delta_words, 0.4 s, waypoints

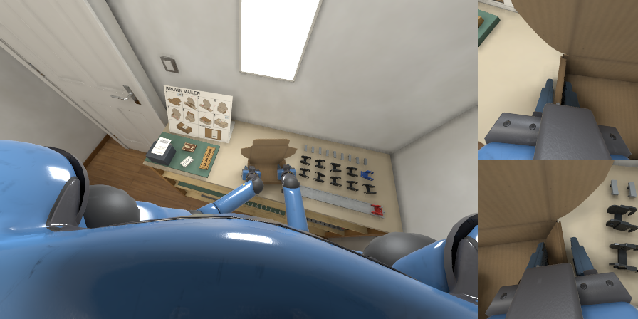R 265 865 395, 11 68 72, 99 -14 -1, 45. L 55 872 389, -10 71 70, 99 14 1, 20. Base. Head 9 63. Camera 1751, 0 89 46, 100 0 0

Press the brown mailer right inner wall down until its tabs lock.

R right 5 down 15 away 3 tipaway 0 close 1 L left 4 down 11 away 5 tipaway 2 ccw 1 tipleft 1 B500500500
